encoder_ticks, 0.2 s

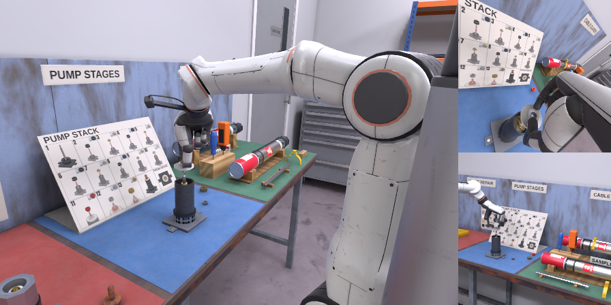R joints -3 -8 104 -37 58 22, 603 -17 993, 4 0 -100, 90 -43 4, 10, tips 25 44 155, 25 88 156, 9 64 89, -15 61 79, -31 59 72. Torso joints 307. Camera -103 382 1281, 75 -60 -30, -62 -79 3
2016,1957,3232,1624,2710,2296,10,25,44,155,25,88,156,9,64,89,-15,61,79,-31,59,72,307

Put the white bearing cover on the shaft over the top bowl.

2015,1959,3253,1623,2685,2315,0,26,55,150,27,78,152,9,64,89,-15,61,79,-31,59,72,307
